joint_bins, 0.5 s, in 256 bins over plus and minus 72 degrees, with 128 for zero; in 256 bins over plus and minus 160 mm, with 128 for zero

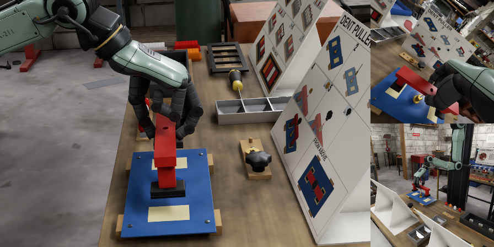R joints 34 -9 119 12 -75 -18, 462 -186 138, 0 0 -100, 96 -26 0, 29, tips 20 33 149, 31 81 150, 8 81 150, -14 52 67. Torso joints 838. Camera 262 -1073 534, 24 89 -39, 96 -28 -5

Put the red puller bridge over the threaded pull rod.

128 128 127 128 130 128 30 128 128 128 128 128 128 128 128 128 128 128 128 128
